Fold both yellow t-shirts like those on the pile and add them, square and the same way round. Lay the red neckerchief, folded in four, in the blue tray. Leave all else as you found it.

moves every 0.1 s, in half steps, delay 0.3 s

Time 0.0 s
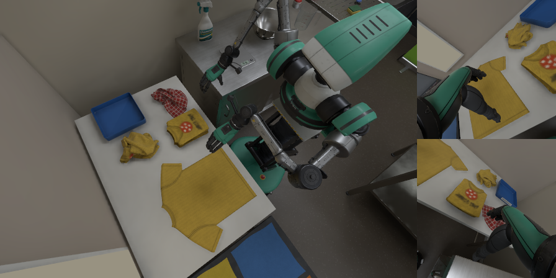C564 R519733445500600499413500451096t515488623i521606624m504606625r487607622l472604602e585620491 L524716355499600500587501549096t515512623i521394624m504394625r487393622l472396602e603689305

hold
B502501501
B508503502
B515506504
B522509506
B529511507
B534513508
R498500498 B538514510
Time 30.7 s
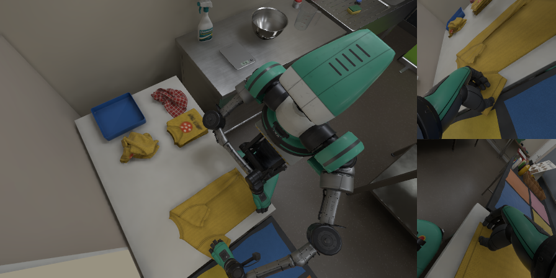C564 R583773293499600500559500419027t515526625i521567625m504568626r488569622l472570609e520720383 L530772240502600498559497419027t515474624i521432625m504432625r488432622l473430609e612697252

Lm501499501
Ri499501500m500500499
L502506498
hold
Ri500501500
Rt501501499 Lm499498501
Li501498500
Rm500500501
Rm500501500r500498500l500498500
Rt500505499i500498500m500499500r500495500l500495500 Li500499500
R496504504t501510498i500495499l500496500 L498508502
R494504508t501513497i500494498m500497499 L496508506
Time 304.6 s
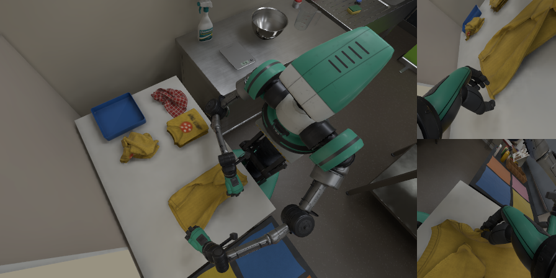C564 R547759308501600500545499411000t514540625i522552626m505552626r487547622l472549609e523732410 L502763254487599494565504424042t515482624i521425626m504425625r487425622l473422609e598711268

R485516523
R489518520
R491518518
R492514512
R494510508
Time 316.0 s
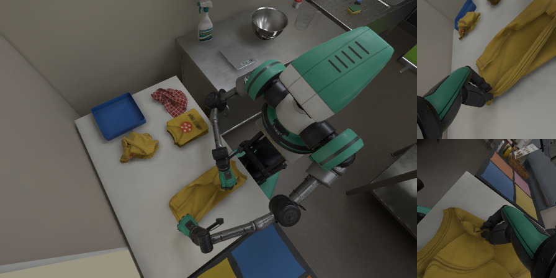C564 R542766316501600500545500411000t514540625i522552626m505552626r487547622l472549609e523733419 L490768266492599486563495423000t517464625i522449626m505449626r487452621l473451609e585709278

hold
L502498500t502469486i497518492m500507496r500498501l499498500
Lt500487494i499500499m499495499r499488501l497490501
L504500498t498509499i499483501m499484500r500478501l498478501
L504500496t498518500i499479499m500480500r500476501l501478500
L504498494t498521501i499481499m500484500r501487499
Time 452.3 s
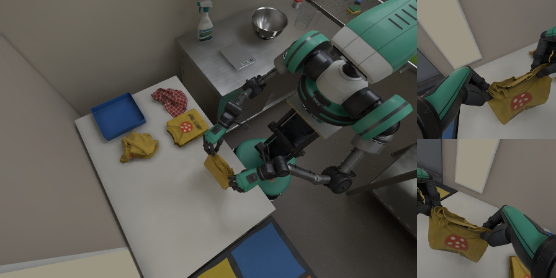C564 R519722340500591458419476447000t515536625i522551626m504552626r487547622l472549610e574724440 L537720310460590515580526554000t515464626i523449626m504452625r488453622l472451609e654720311

R503496520502498500500 L507494522500498498500
R505494534502496500500 L509494536500496498500
R505494542500494500500 L509494544500494500500
R505494546500494500500 L512494550500494500500
R505492546502494498500 L512494550500494498500
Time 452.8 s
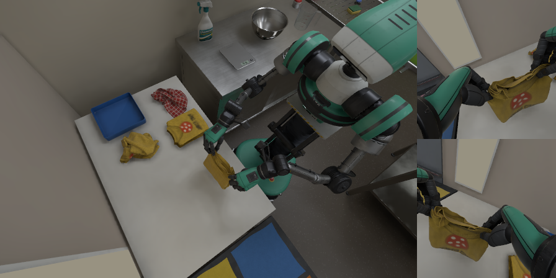C564 R519722342501591459419476446000t515536625i522551626m504552626r487547622l472549610e574724443 L538719313461591515580525555000t515464626i523449626m504452625r488453622l472451609e654720312

R507494546502494498500 L512494550500494498500
R505494546502494500500 L512494550500494498500
R505494546502494500500 L512494550500496498500
R507492546502494498500 L512494548500496498500
R507494546500494498500 L512494550500496498500
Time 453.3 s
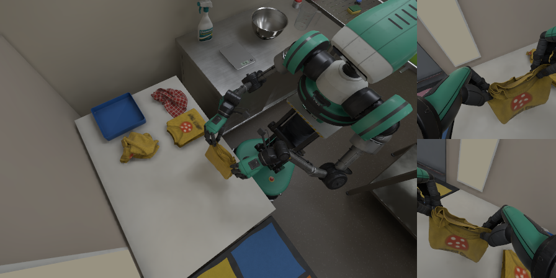C564 R520721354503591459422477442000t515536625i522551626m504552626r487547622l472549610e575724453 L541718326460591513576525559000t515464626i523449626m504452625r488453622l472451609e652723318

R505494546500494500500 L512494550500494498500e488498506
R505494544502494500500 L512494550500494500500e486490492
R505494544502494498500 L512494548500494500500e484486489
R507494544502494498500 L512494548502496498500e480484491
R507492544502494498500 L512494548502496498500e478482493
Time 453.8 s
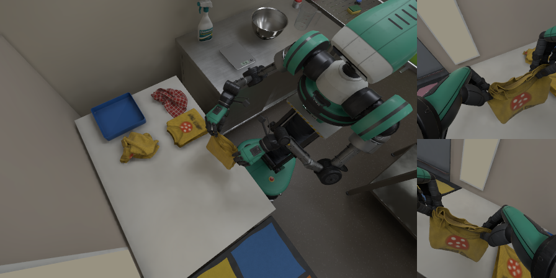C564 R522719366505591459425477438000t515536625i522551626m504552626r487547622l472549610e577723463 L543717339460591511574524563000t515464626i523449626m504452625r488453622l472451609e649724320

R507492544500494498500 L512494548500494498500e476482495
R505494544500494500500 L512494550500494498500e474488509
R505494544502494500500 L512494550502496498500
R505494544502494498500 L512494550502496498500
R505494544502494498500 L512494550500494498500
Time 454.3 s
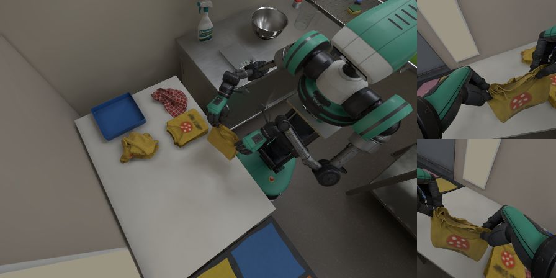C564 R523717378509591460428478435000t515536625i522551626m504552626r487547622l472549610e580722472 L546716352460591510570524567000t515464626i523449626m504452625r488453622l472451609e643720320

R507494544500494500500 L512494550500494498500
R507494544500494500500 L512494548500496498500
R505494544502494498500 L512494550500496498500
R505494544502494498500 L512494548500494500500
R505494544502494498500 L512496548500494500500e477494531
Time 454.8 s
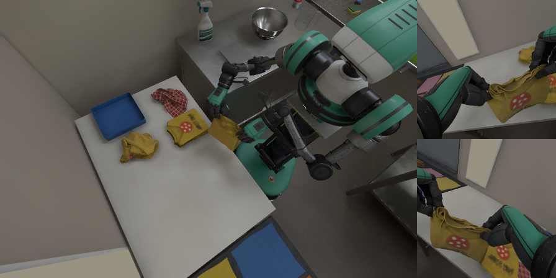C564 R525716389510591461431478431000t515536625i522551626m504552626r487547622l472549610e584720480 L549714365461592509567522570000t515464626i523449626m504452625r488453622l472451609e638720328

R505494544502494500500 L512496550500496498500e473486521
R505494544500494500500 L512494550500496498500e466478515
R505494544500494498500 L512492548502494498500e466474515
R507494544502494498500 L512494548502494498500e466472515
R505494540502494500500 L509494544500496498500e471474517
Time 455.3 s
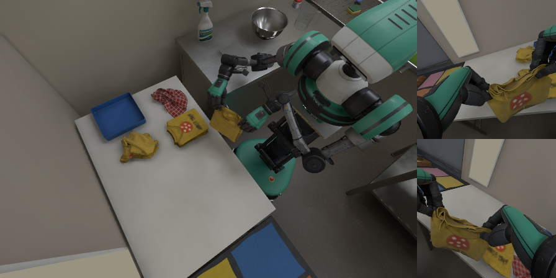C564 R526715401513592462434479427000t515536625i522551626m504552626r487547622l472549610e589720485 L552713378461592507564522574000t515464626i523449626m504452625r488453622l472451609e631718335

R505496534 L509496538500496498500e483490529
R503496524500496498500 L507496530e501512540
R503496518 L505498520500498500500e513524544
L502498508e511518528
L502498502
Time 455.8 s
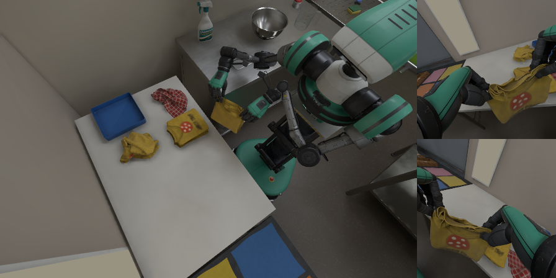C564 R527714411515592463437480425000t516536625i522551626m504552626r487547622l472549610e592719487 L554712389461592506561521576000t515464626i523449626m504452625r488453622l472451609e625713339

hold
hold
hold
hold
hold
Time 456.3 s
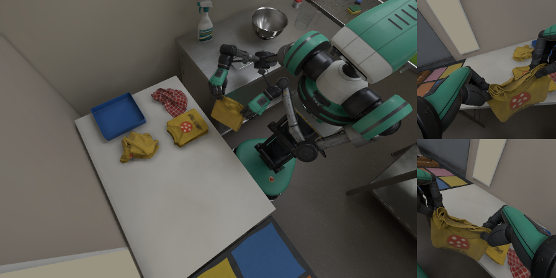C564 R528713413516591463438480424000t516536625i522551626m504552626r487547622l472549610e592719488 L555712391461592505560521577000t515464626i523449626m504452625r488453622l472451609e627717345

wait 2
B502500498
B507501494
B514501488
B522502481
B528502475
B534503471
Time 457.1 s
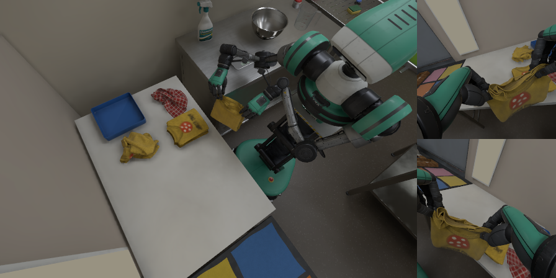C564 R526713414515591462437480425000t516536625i522551626m504552626r487547622l472549610e592719487 L553712392461592506562521576000t515464626i523449626m504452625r488453622l472451609e624717344

B538503467
B541503464
B543503462
B544503462
B543503463
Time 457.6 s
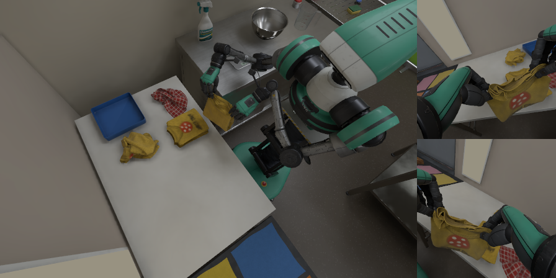C564 R513713417511591461429480433000t515536625i522551626m504552626r487547622l472549610e587719482 L537712391462592510570521569000t515464626i523449626m504452625r488453622l472451609e603717336

B541503464
B538503467
B534503471
B528502476
B521502481
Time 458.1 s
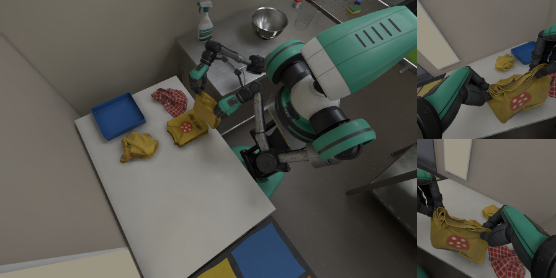C564 R499714422507591460421480442000t515536625i522551626m504552626r487547622l472549610e581719478 L520712394464592515578521560000t515464626i523449626m504452625r488453622l472451609e582717332

L504498502500500500500 B514501487
B507501494
hold
hold
hold
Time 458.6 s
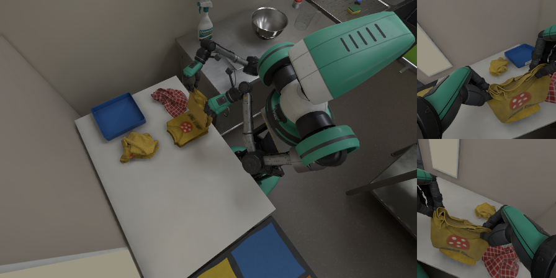C564 R492714426504591460417480448000t515536625i522551626m504552626r487547622l472549610e577719476 L510712396465592517582520554000t515464626i523449626m504452625r488453622l472451609e565717329

hold
hold
hold
hold
hold
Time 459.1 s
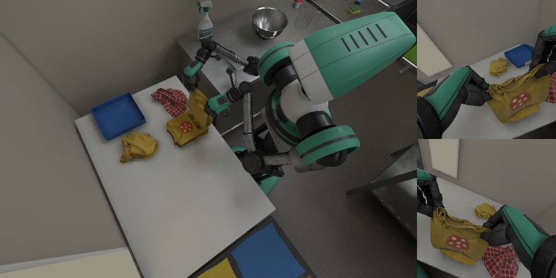C564 R492713426504591460417480448000t515536625i522551626m504552626r487547622l472549610e577719475 L510712396465592517582521554000t515464626i523449626m504452625r488453622l472451609e565717329

hold
hold
hold
hold
hold
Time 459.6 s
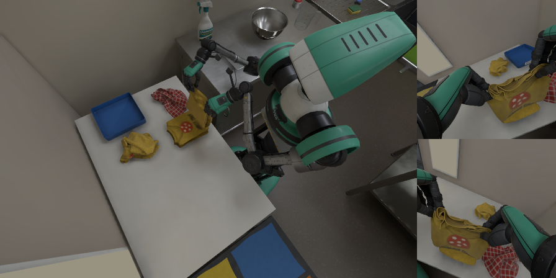C564 R492713426504591460417480448000t515536625i522551626m504552626r487547622l472549610e577719475 L511712396465592517581521554000t515464626i523449626m504452625r488453622l472451609e565717329

hold
hold
hold
hold
hold
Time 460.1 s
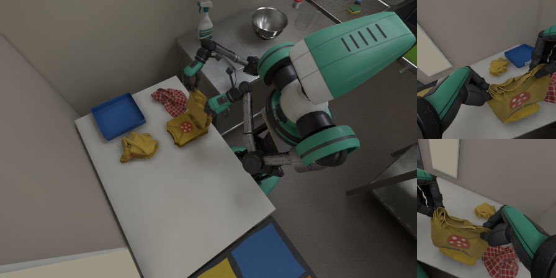C564 R492713426504591460417480448000t515536625i522551626m504552626r487547622l472549610e577719475 L511712396465592517581521554000t515464626i523449626m504452625r488453622l472451609e565717329

hold
hold
hold
hold
hold
